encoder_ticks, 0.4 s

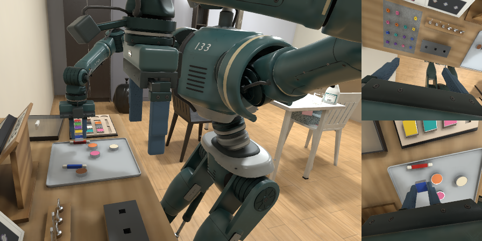R joints 96 53 -116 110 -93 69 -35, 418 -239 60, 0 1 -100, -100 -3 0, 27. L joints -20 112 42 121 118 -96 44, 333 317 309, 0 0 -100, 0 -100 0, 110. Torso joints 368. Base. Camera 428 661 455, -38 -86 -34, -92 37 9
3143,2651,731,3304,985,2832,1655,27,1821,3320,2526,3428,3393,959,2553,110,368,0,0,2048

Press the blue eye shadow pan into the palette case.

3185,2846,683,3344,968,2841,1503,18,1821,3322,2527,3428,3394,958,2553,110,367,0,0,2048
